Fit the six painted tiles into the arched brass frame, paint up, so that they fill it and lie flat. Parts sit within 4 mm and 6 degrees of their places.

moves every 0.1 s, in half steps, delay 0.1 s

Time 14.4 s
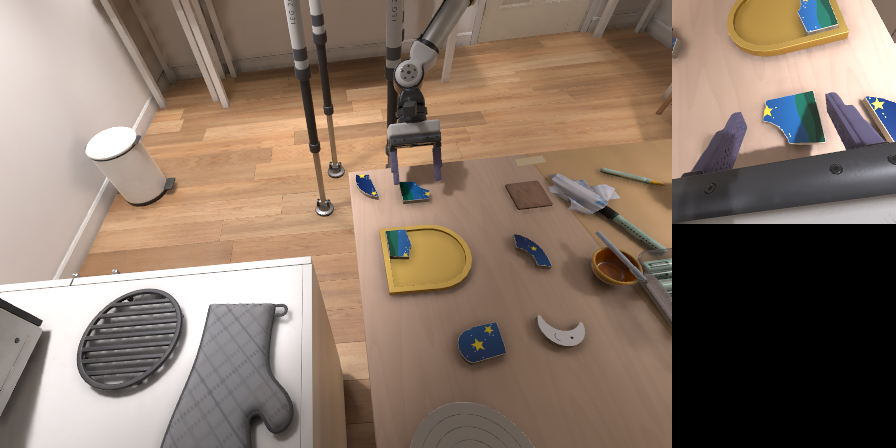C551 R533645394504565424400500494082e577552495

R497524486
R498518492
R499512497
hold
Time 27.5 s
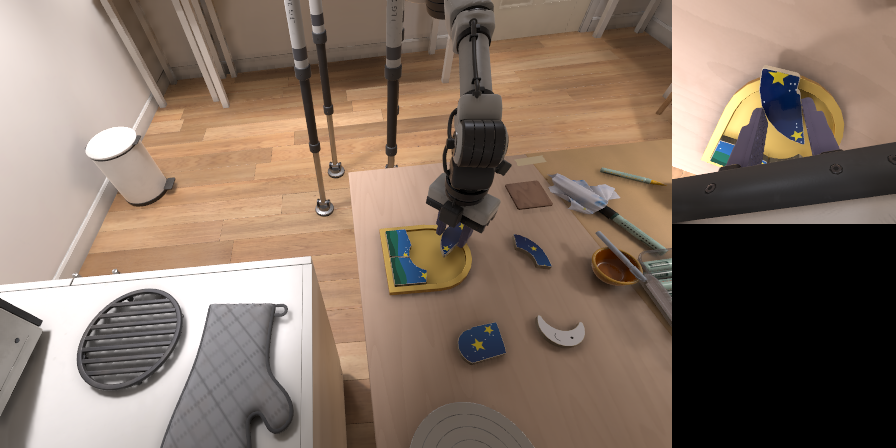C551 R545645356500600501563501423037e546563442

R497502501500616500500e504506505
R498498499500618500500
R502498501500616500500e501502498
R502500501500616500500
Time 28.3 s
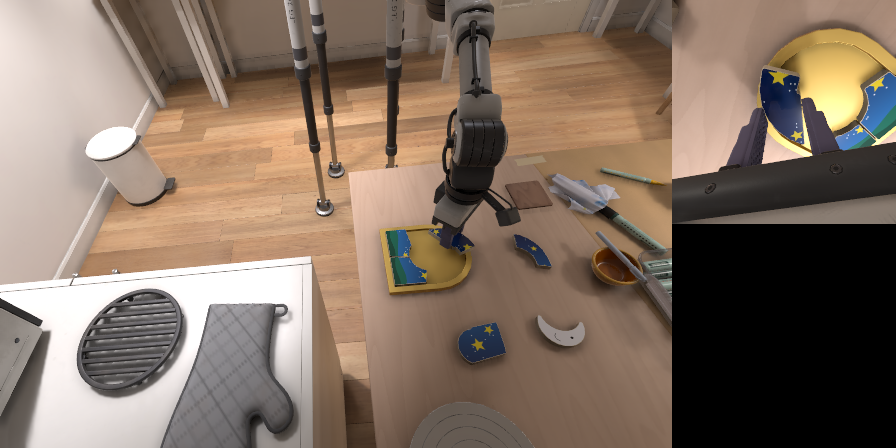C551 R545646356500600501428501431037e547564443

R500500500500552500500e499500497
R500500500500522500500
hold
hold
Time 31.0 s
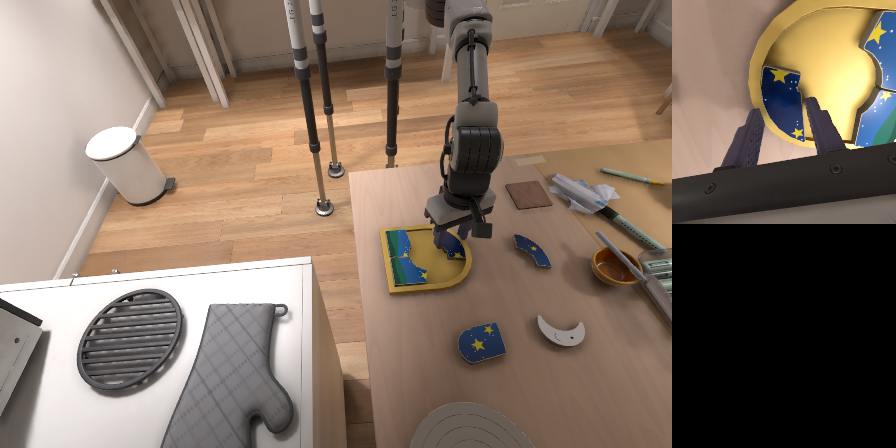C551 R545646357500600501406501465044e548565444

R499440502e508460506
R500440500
R500440500
R500440500
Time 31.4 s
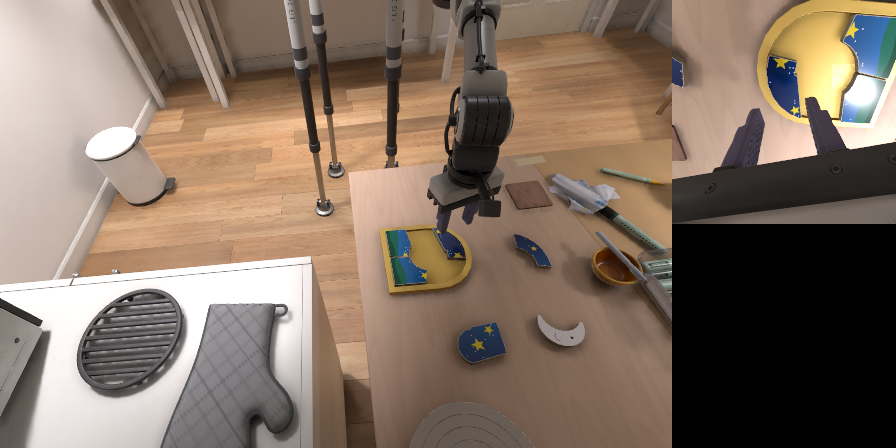C551 R545634357500600501406501465044e549558445

R500444500
R499464502
hold
R500498500
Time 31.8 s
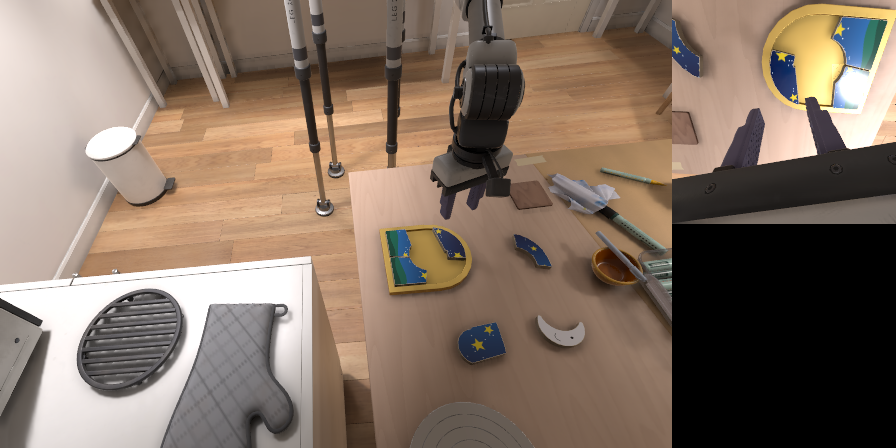C551 R545626357500600501406500465044e550555446

hold
hold
B503502500
B512507500
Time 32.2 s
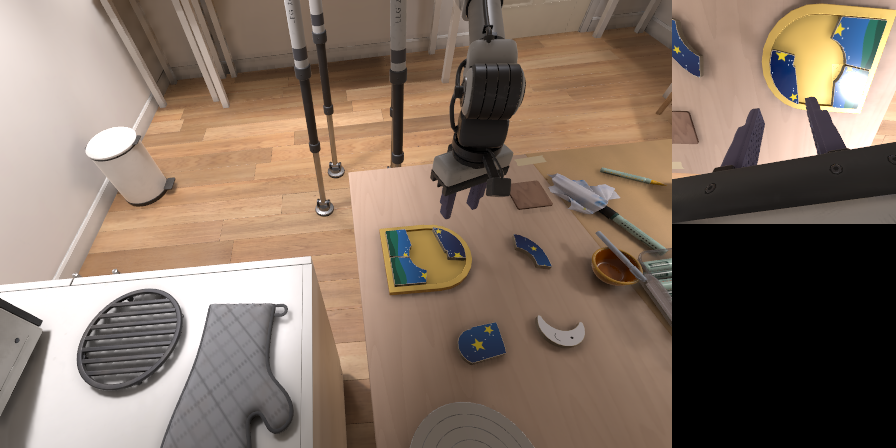C551 R545626357500600501406500465044e550555446

B526515500
B539524500
B548530500
B553533500
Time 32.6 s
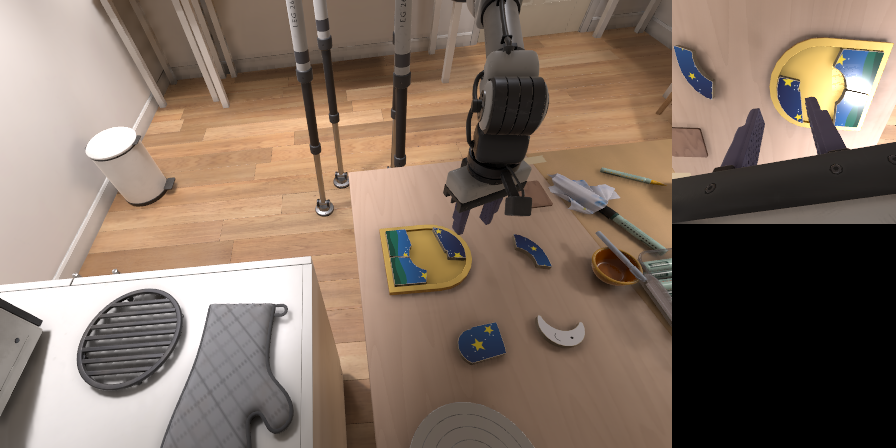C551 R549626345500600501406500465044e553555436

B554532500
B550530500
B541525500
B530518500
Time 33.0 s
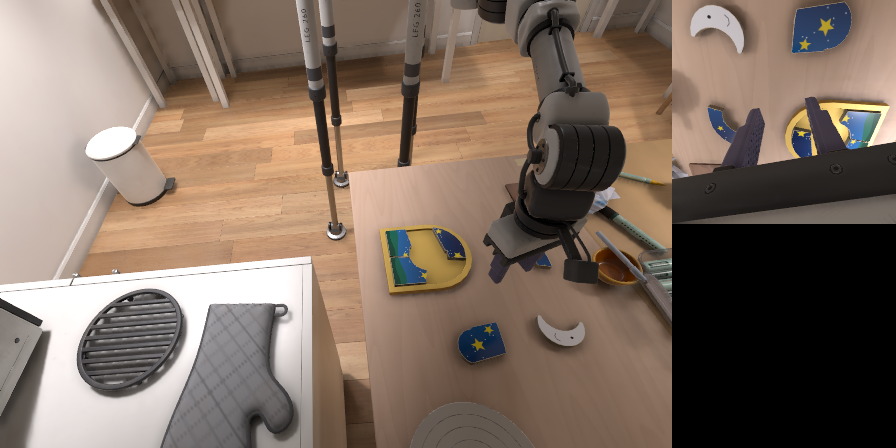C551 R559626322500600501406500465044e563555413

B516509500
hold
hold
hold
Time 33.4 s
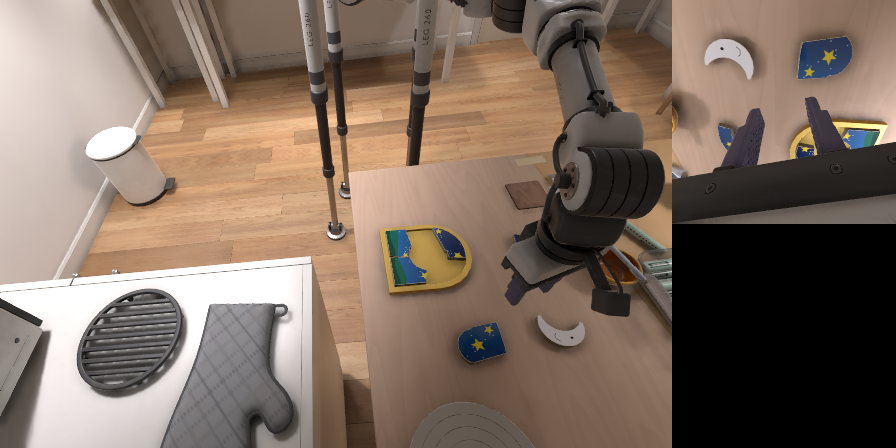C551 R561626316500600501406500465044e566555404

hold
hold
hold
R501500503
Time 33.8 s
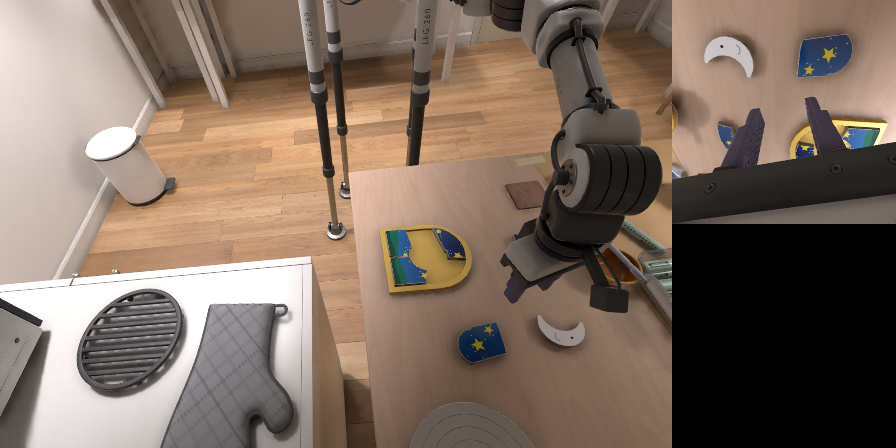C551 R561626316500600501406500465044e566555405

R506502509494498498500
R512506518486498495500
R522508532477496491500
R527512545470494487500
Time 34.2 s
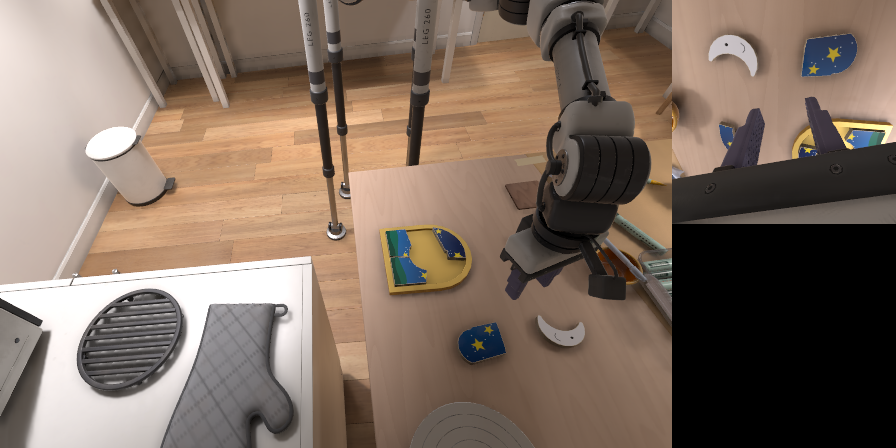C551 R562627318502600495407500464044e570554408

R532516556464492485500e571478602
R531516557462492484500e561476602
R533518559464492485500e550480597
R532520556464492485500e540490587
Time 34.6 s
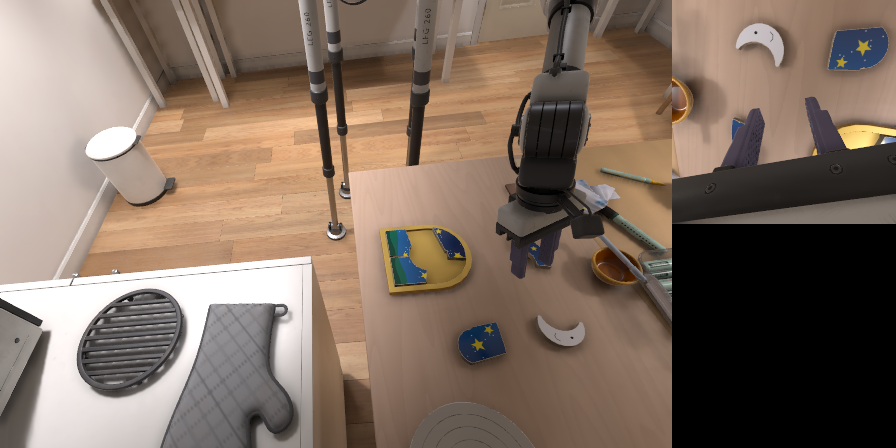C551 R569630331516594469409501458044e585549432

R532522556464492485500
R531522557464494482500
R532524556464494482500
R533526554464492482500
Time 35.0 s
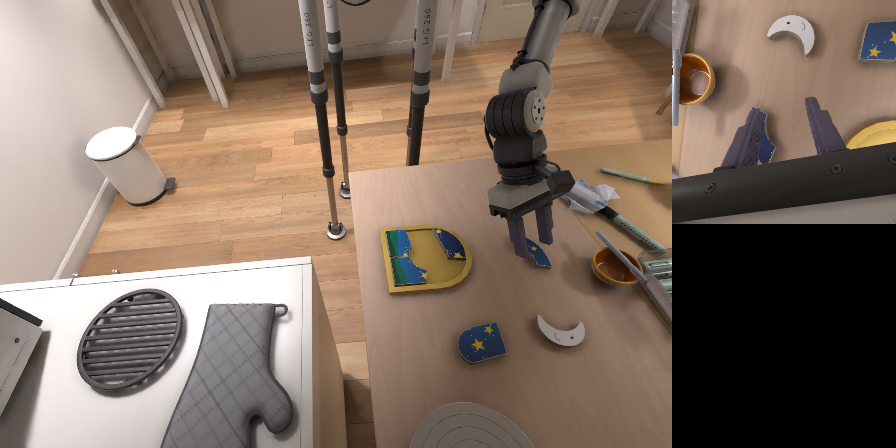C551 R575634341527582450411501454044e591550445

R533532554465492481500
R530534552466492482500
R522534539474494485500
R516532526482496490500
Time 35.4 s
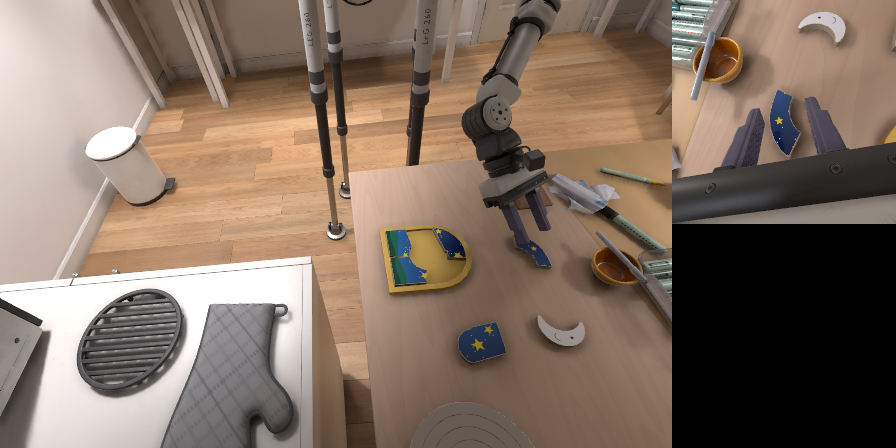C551 R581640351539565434414500449044e595564462

R509522511492498494500
hold
hold
hold
R505510489
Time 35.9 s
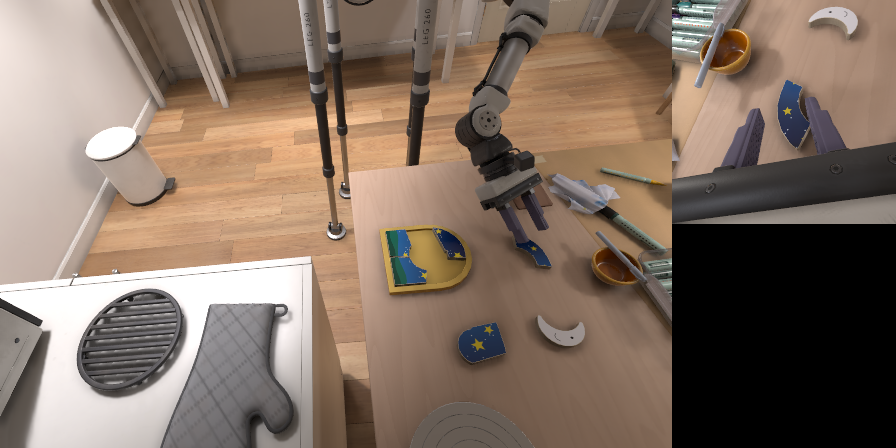C551 R582644354542560432415500448044e594573468

R510520478498500499500
R512528475
R509526480
R505518489
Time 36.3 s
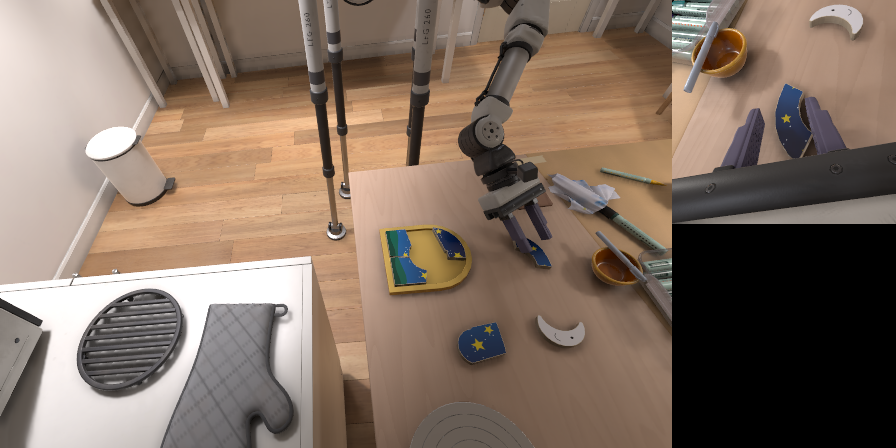C551 R584648350542559431415500448044e594575466

R502510497
R500504500
R500502500
R500502500500500500474
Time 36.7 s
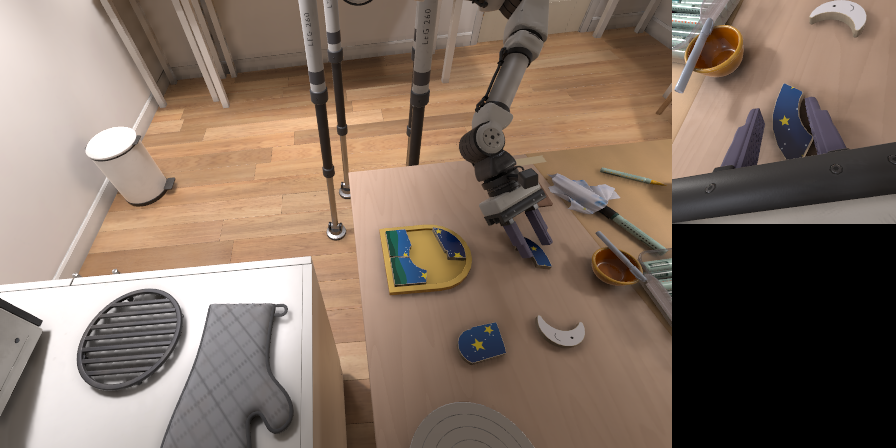C551 R584650349542559431415500448044e593577464

hold
hold
hold
hold
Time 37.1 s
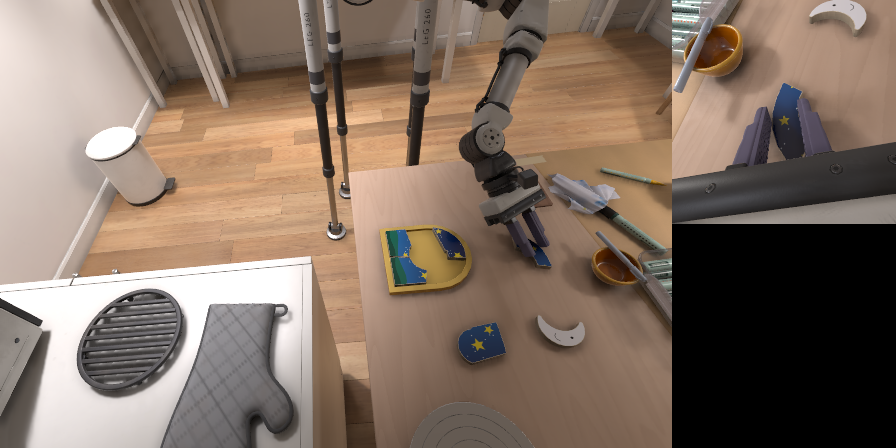C551 R584650349542559431415500448028e593577464

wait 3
R496482499500504500500
R489466498500510500500
R479456495500520500500
R467460495500530500500
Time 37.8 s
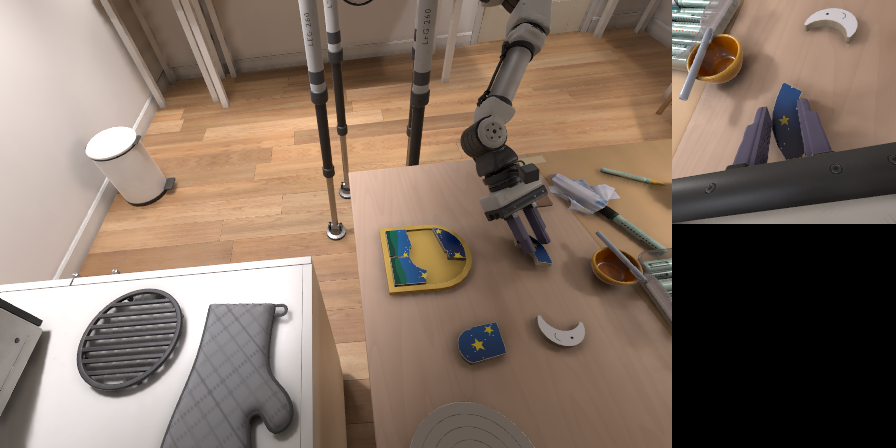C551 R583646349539559429412500452028e594574465

R461468493500538500500
R457476492500540500500
R460482492500540500500
R458486494500540500500
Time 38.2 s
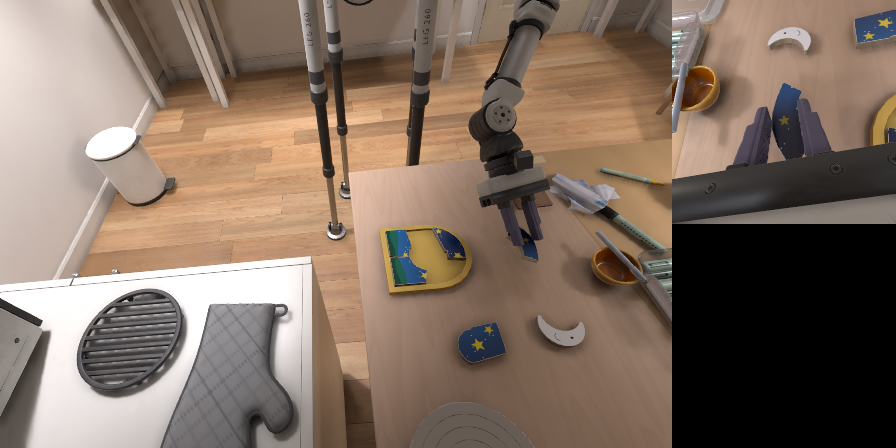C551 R575639347517559421402500478028e595562467

R460488492500540500500
R460490492502540501500
R460492492502538501500
R460496492500538500500
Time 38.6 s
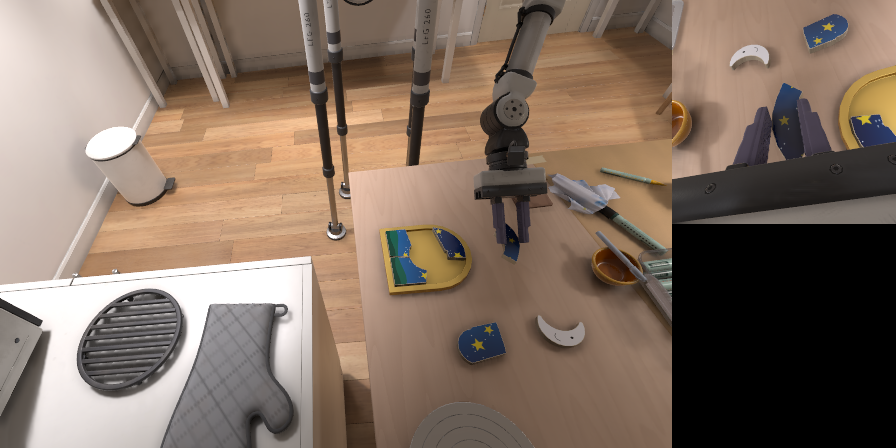C551 R568637345498559419400500503028e595556465

R460498492500540500500
R460498492500540500500
R460498492502540501500
R458500494500538500500
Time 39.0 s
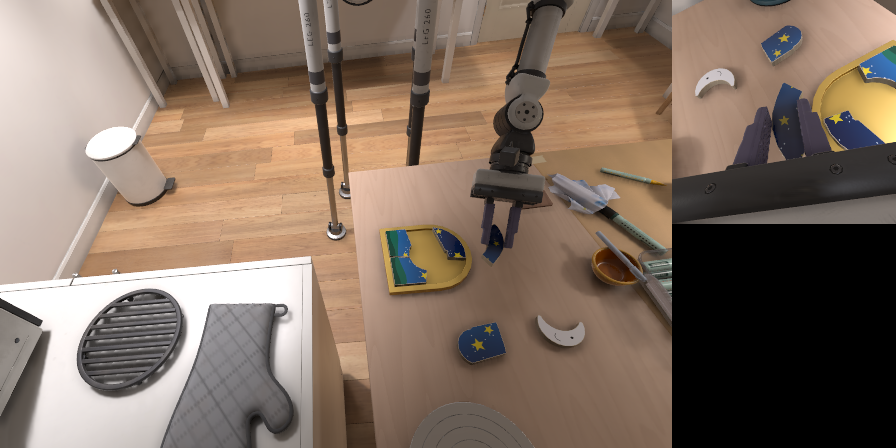C551 R559637344476559423404500529028e594549460

R460500492500538500500
R461504493500538500500
R460504492502540501500
R460506492502540501500e486492447
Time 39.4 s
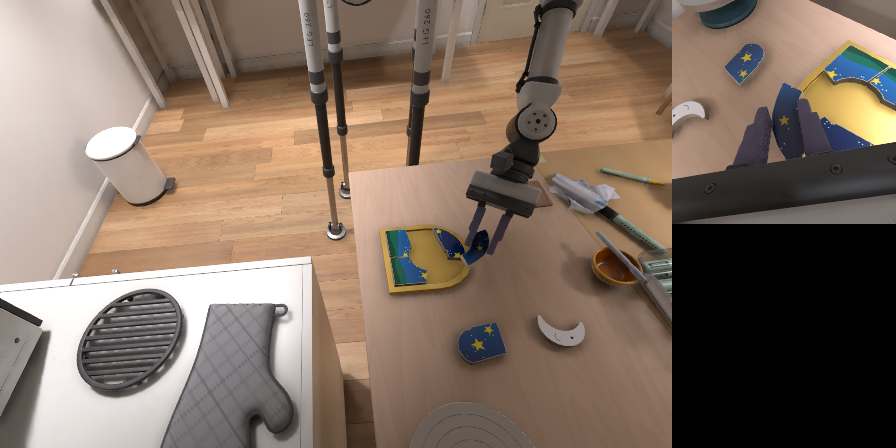C551 R551637342456559432416500554028e592546453

R460508492500540500500e486500447
R461510490500538500500e484506445
R461514493500538500500e484514448
R464518492500536500500e483518447
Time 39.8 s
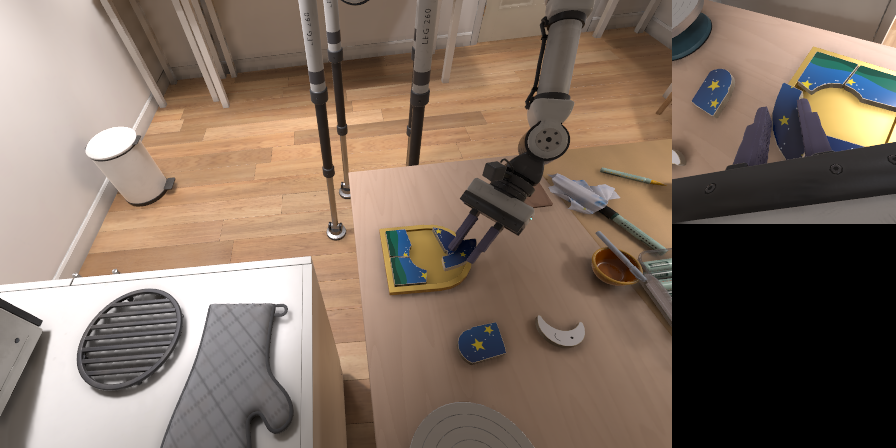C551 R543639340439559447433499575028e589546442

R470522494500528500500
R480522494500518500500
R491516499
hold
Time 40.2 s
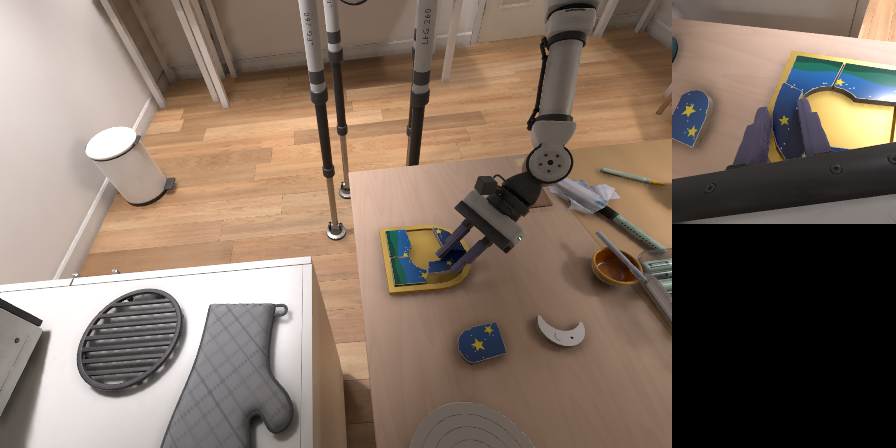C551 R538643339431559458448499585028e586550433

R502500501500500500500
R500498500
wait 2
R502502497
R503504492
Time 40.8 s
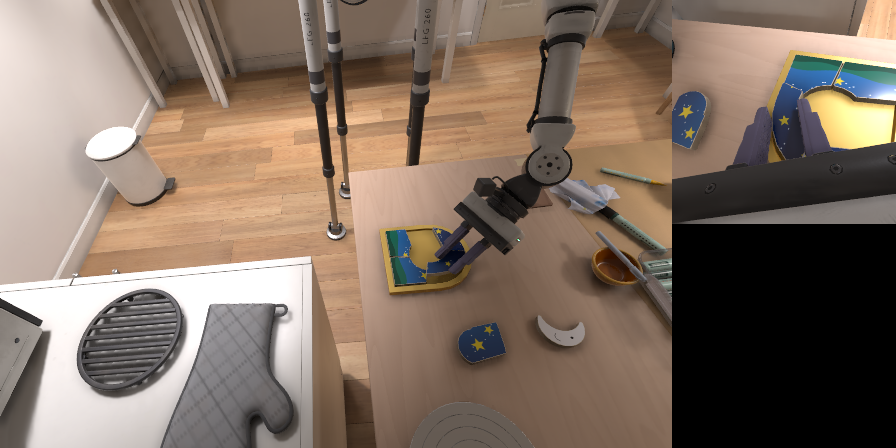C551 R538643339431559458448499585028e586551433

R503506492
R502508494500502500500
R499510497
R498512499
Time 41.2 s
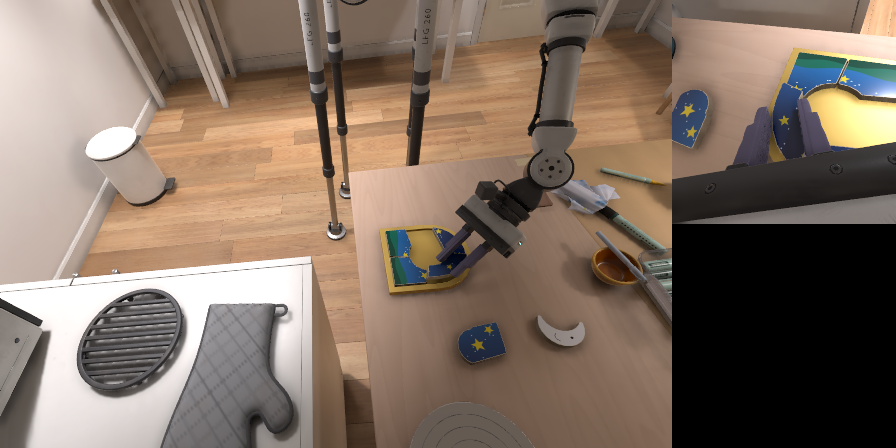C551 R538644338430559459449499586028e586553431

R500512500
R503514499
R501512498
R501510498500498500500
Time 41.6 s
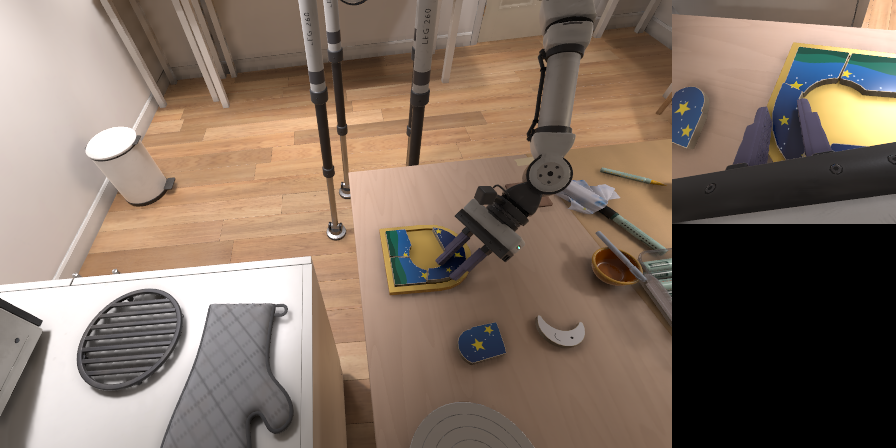C551 R538647338430559459449499586028e586555431

hold
hold
R500500500
hold
hold
R500500500500500500510
R500500500500500500508
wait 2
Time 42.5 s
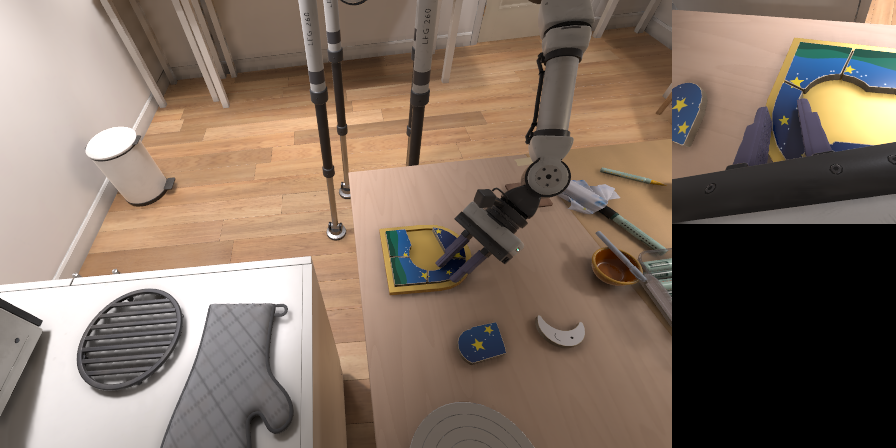C551 R538648337431559458448499585028e586556431

hold
hold
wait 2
R502482494500496500500
R503466488501490498500
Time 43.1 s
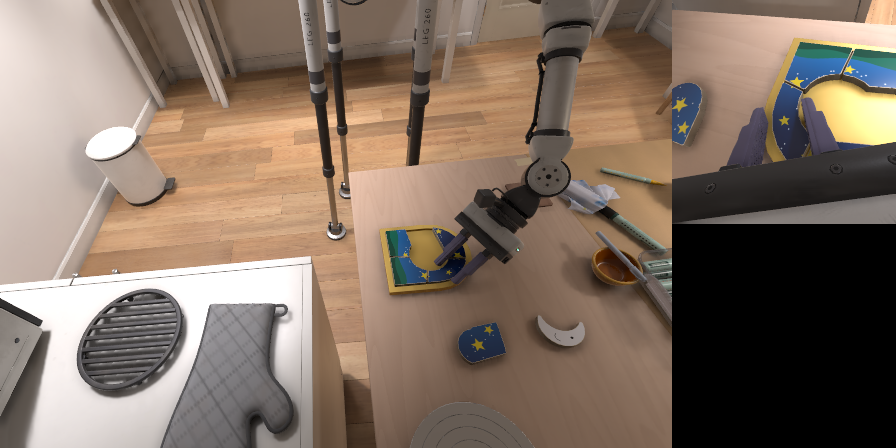C551 R538648337431559458448499585036e586556431

R506456477501478498500
R507462468502466497540
R510472461502460497540
R511478459503460495540
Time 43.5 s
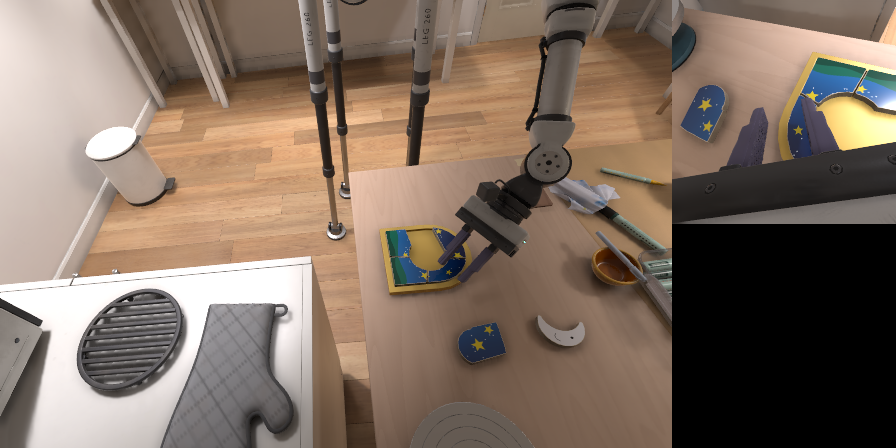C551 R540641333438560450437499577036e586549433

R511486459503460495540
R509490458504458498540
R511496459504458498540
R511498459504458498529
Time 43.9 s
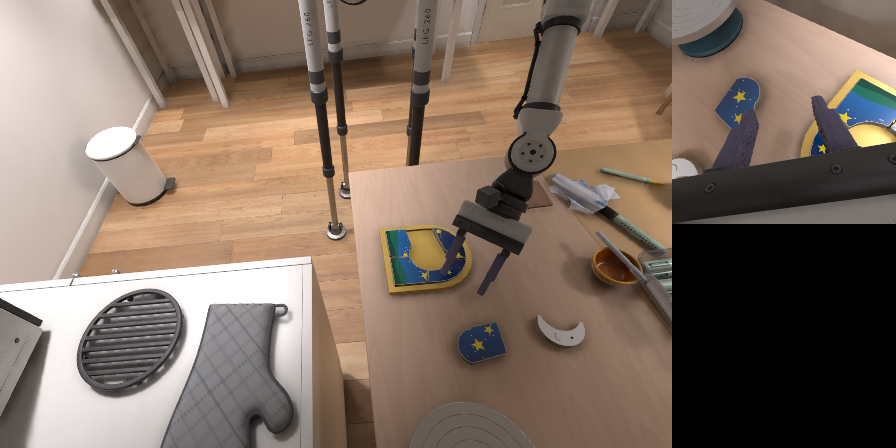C551 R542638325456563436418499557063e584544431

R512500457505458496500
R509502458504460498500
R509504458504460498500e472492459
R511510459504458498500e470498458
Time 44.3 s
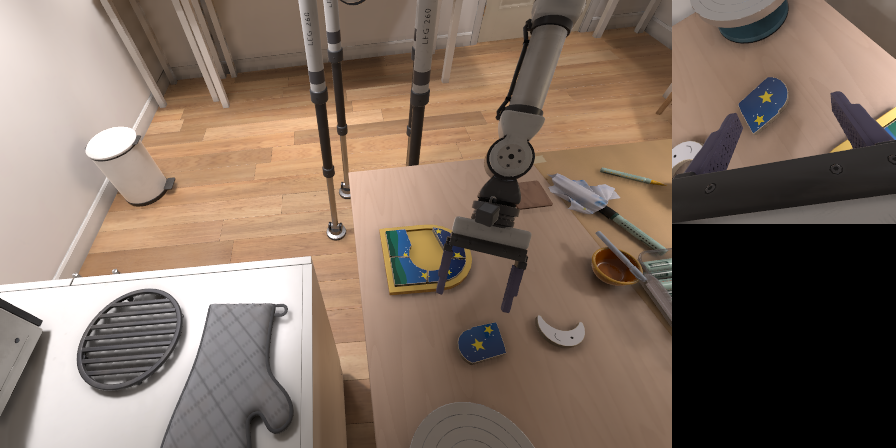C551 R544637316476566429405499531092e579540424

R511514459506458499500e465500452
R510518461506462499500e468512454
R509522470504470498500e481526468
R506526480503480499500e490532479
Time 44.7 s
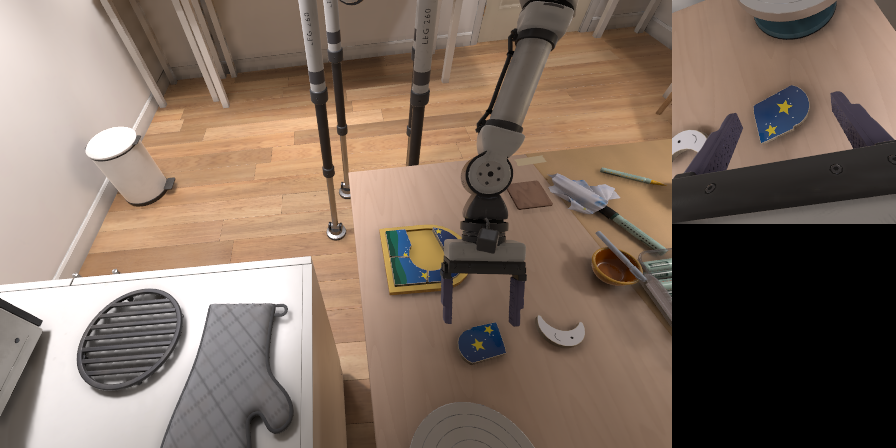C551 R547640308497569427400499503092e573541415

R502518489500490500500e497522491
R501506496500496500500e499508497
R500500500
hold
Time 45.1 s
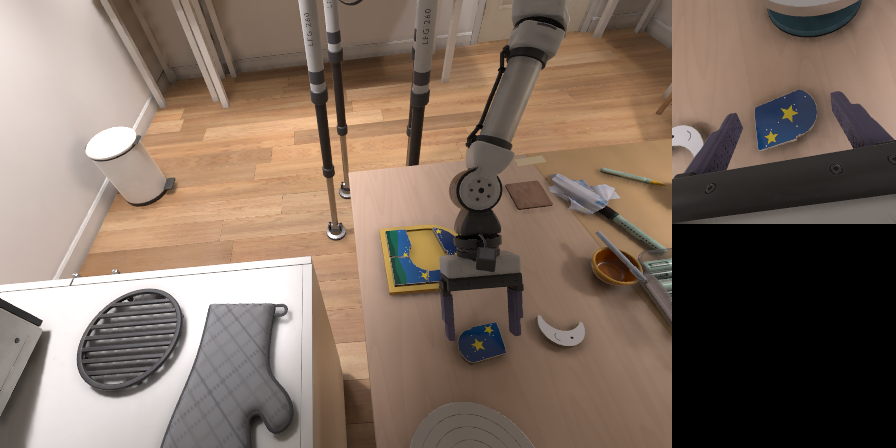C551 R547644306504570428400500494092e572545412

hold
R501510491
R502520482
R503528478
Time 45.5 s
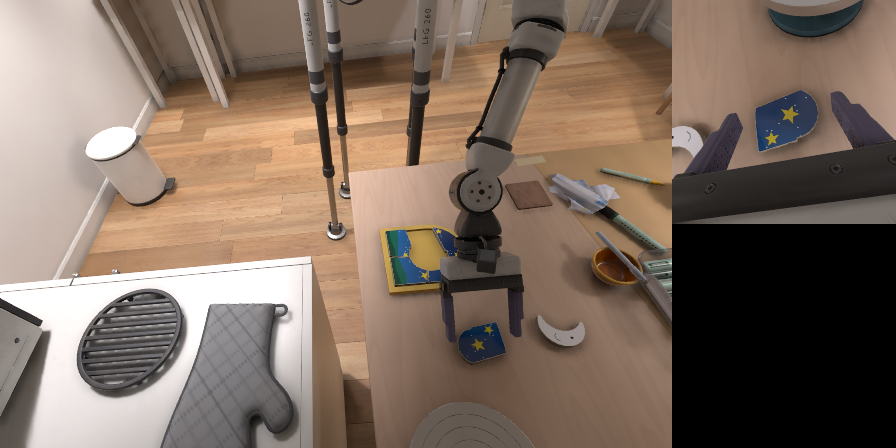C551 R547645305505570428400500494092e571546412

R502526482
R502518489
R502510497
R500504500
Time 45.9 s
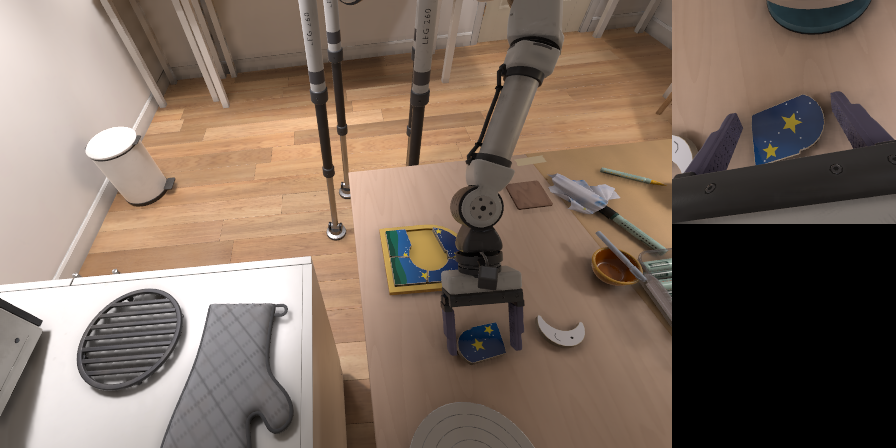C551 R548649302505570428400500494092e570550409

hold
hold
R500500500500500500473
hold
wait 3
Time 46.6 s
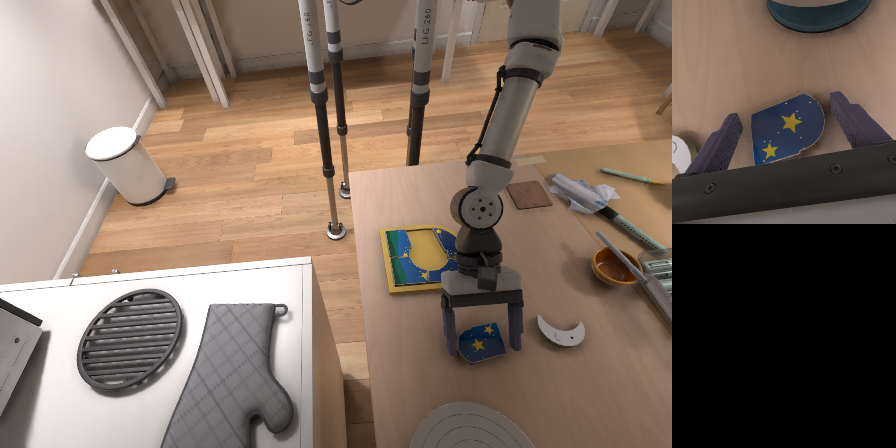C551 R548650302505570428400500494084e570551409

hold
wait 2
R499484504500496500500
R497468512500490500500
R493456524500480500500
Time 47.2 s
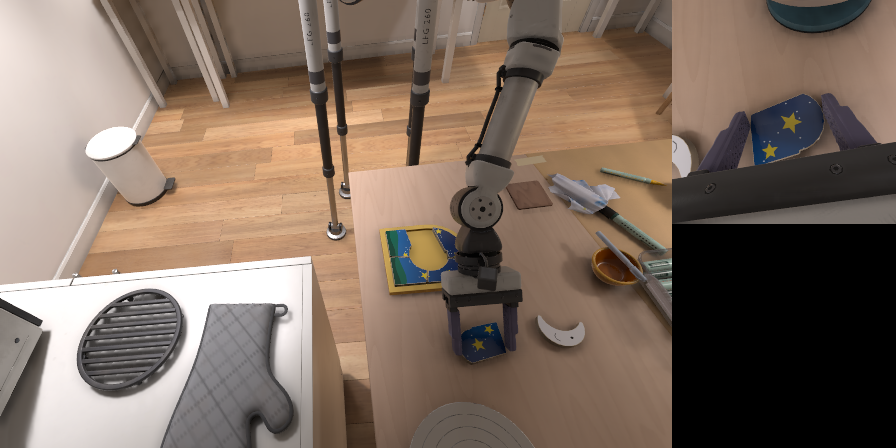C551 R548649302505570429400500493075e570550409

R491458538500470500500
R491466545500462500500
R490476547500460500500
R490484547500462500500
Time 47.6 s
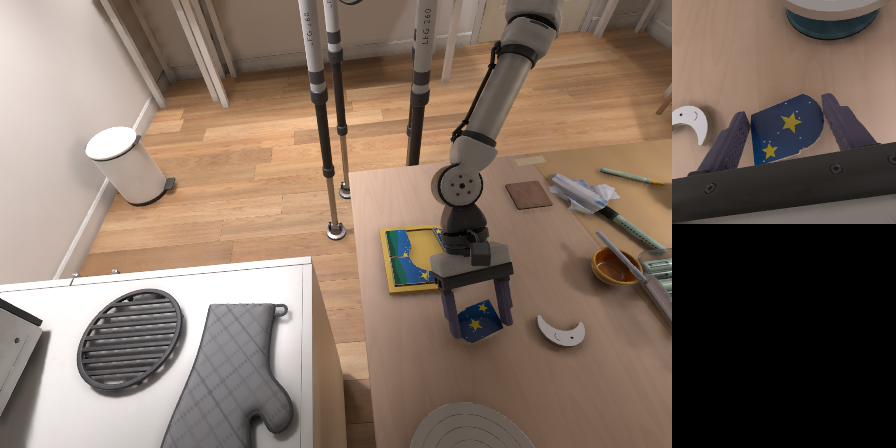C551 R547641309518570431403500474075e571544411

R488486545500462500500
R490490547500460500500
R488490545500460500500
R490494547500462500500
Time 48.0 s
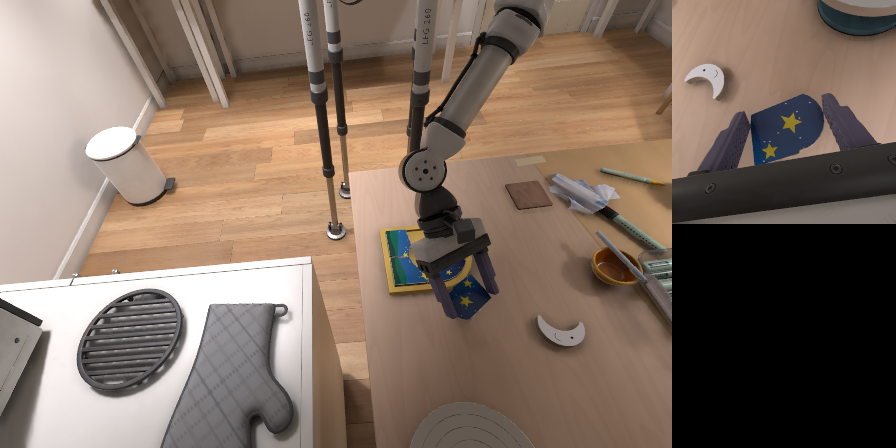C551 R544638319538570439416500446075e569543410

R490496547500462500500
R491498545500460500500
R488500545501460498500
R488500545501460498500
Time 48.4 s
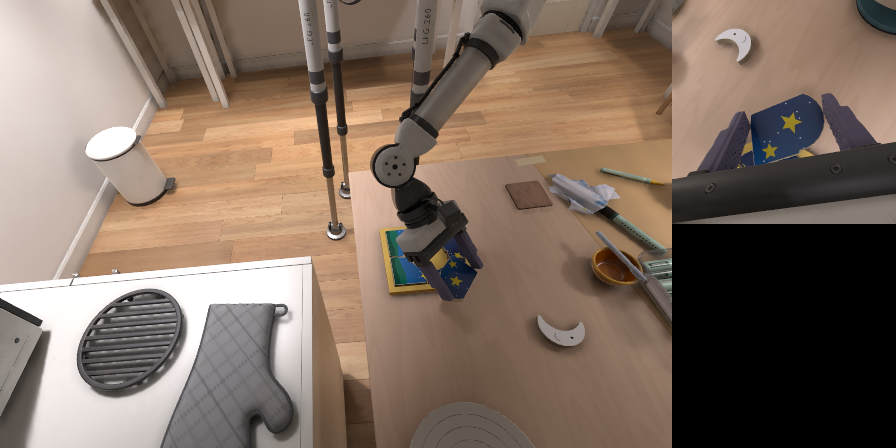C551 R542637327551570450430500428075e567544407

R488500545500462500500
R491502545500462500500e482516480
R491502545500462500500e481512482
R491504545500460500500
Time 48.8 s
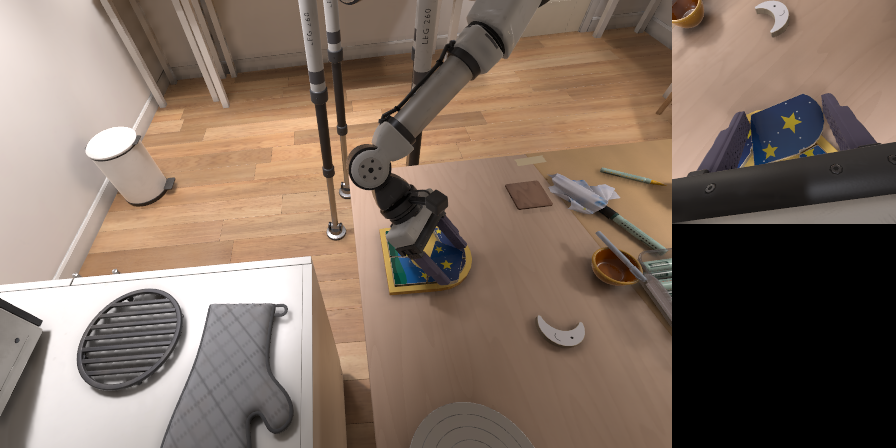C551 R540637337563570466452500412075e563547403

R490508547500460500500
R490508547500460500500
R490512547500462500500
R491514545500462500500
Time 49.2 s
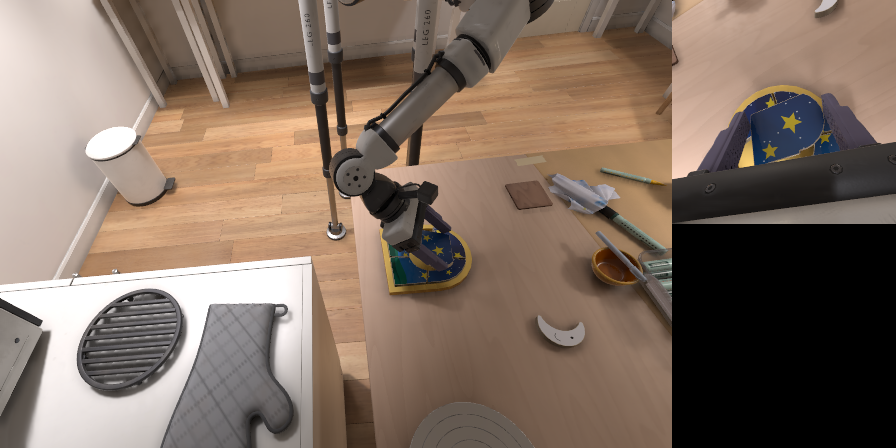C551 R538638346570570484477500403075e561552400

R491518542500464500500e485514487
R492522533500472500500e483506486
R494522523500482500500e482498488
R497516512500490500500
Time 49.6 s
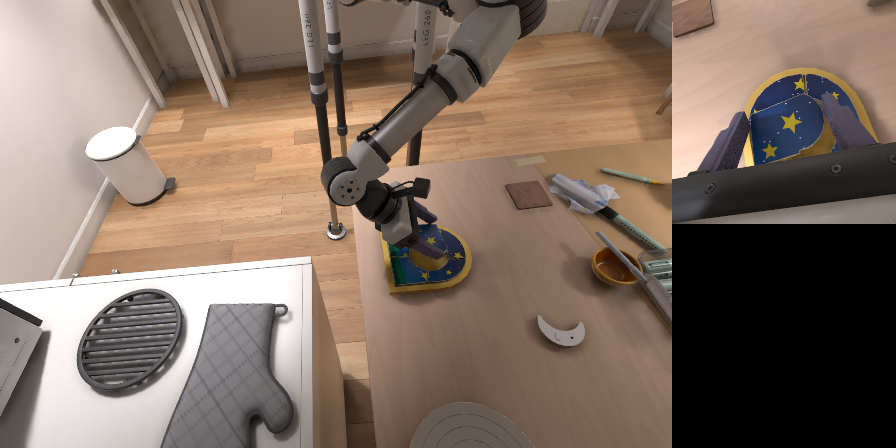C551 R536642355572569502503500400075e557555397

hold
hold
hold
hold
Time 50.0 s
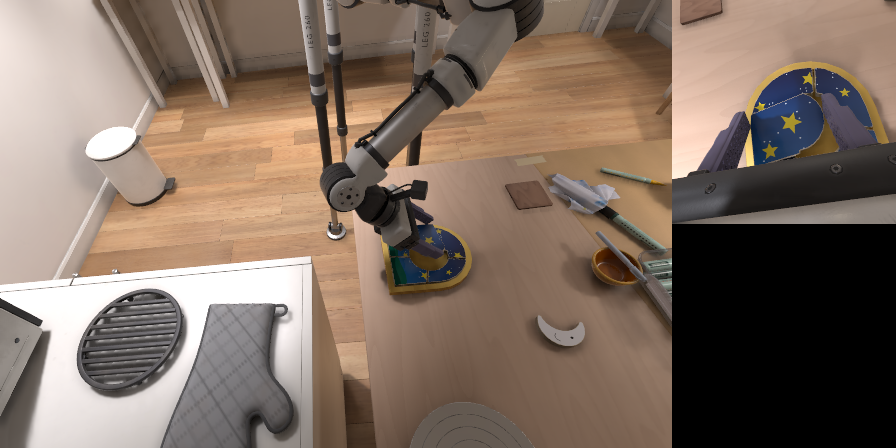C551 R536643356572569504506500400075e557555397

R501502503502500501500
R499504504
R501504506
R501506503
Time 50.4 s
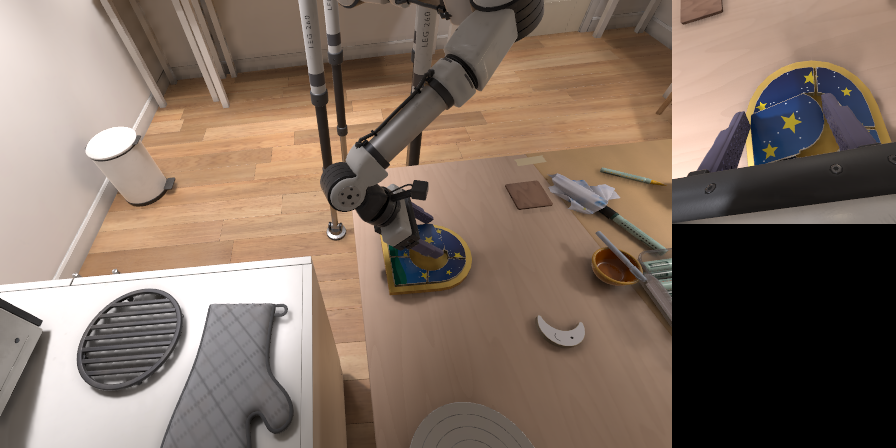C551 R536644356572570504506500400075e557556397

R502508501
R500510500
R500512500
R500514500
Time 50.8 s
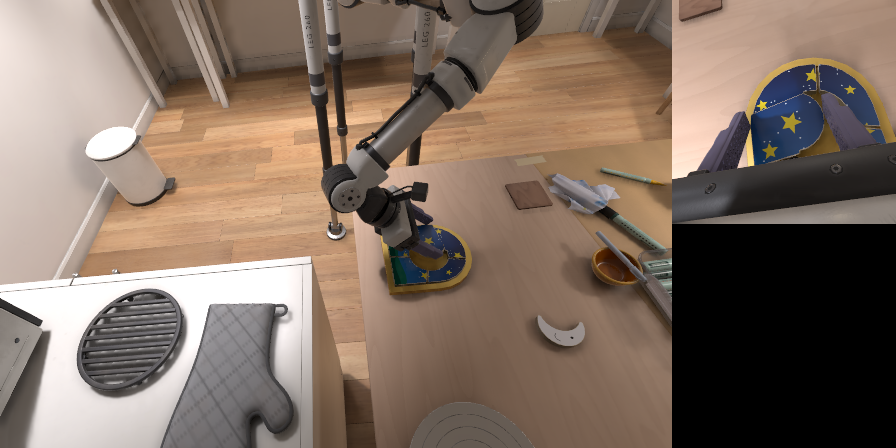C551 R536646357572570504506501400075e557557397

R501512503500498500500
R499510504
R499506504
hold
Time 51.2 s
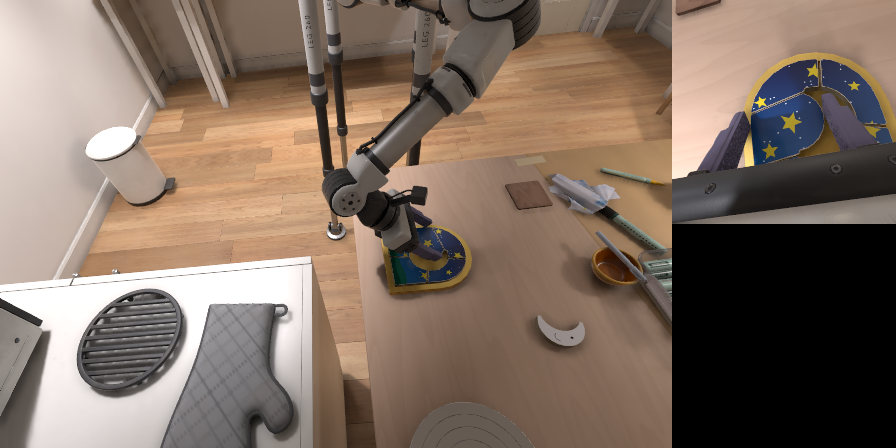C551 R536648357572570505507501400075e557559397

hold
R501504503500500500510
R501504503500500500508
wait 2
R500500500
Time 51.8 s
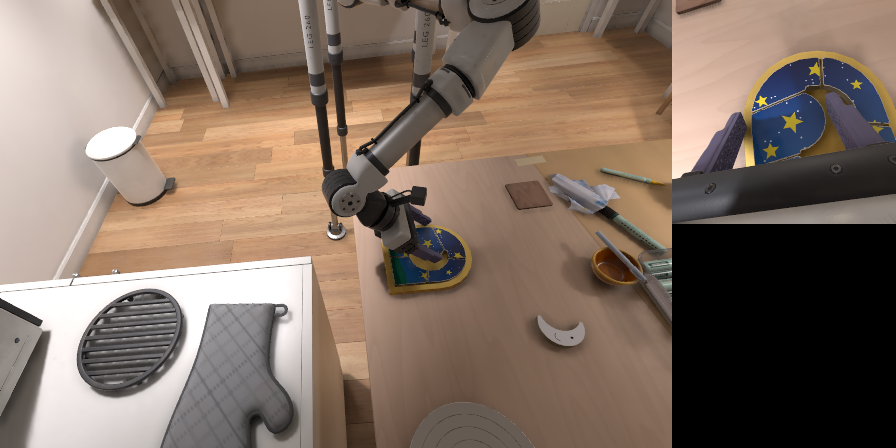C551 R536648357572569505506501400085e557559397

hold
hold
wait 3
R505486493
R512470486
